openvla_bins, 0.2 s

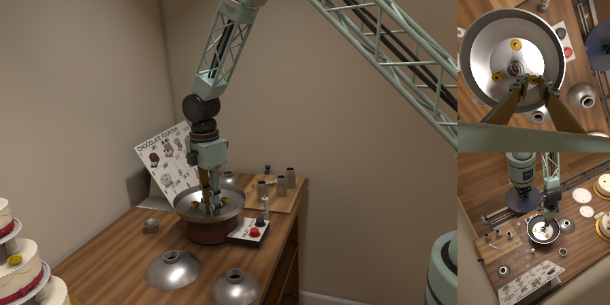R -55 183 1129, 8 94 33, 57 23 -79, 26. Camera 665, -7 -94 -33

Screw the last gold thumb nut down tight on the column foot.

128 128 128 129 142 133 20
